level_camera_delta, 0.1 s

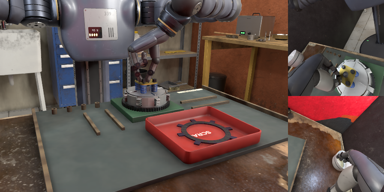R -342 -29 506, 0 100 0, 1 0 -100, 96, tips 15 -12 123, 21 106 124, 4 106 125, -13 107 122, -28 104 102. L 1 159 649, 1 100 -1, 99 -1 -12, 0, tips 16 -35 124, 16 -55 125, 7 -45 63, -10 -43 56, -22 -42 51. Camera 268, 1 31 95, 100 -2 0

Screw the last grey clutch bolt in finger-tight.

R500500499500500500500 L501500499500555500500t499489496i502514495m500500500r500500500l500500500
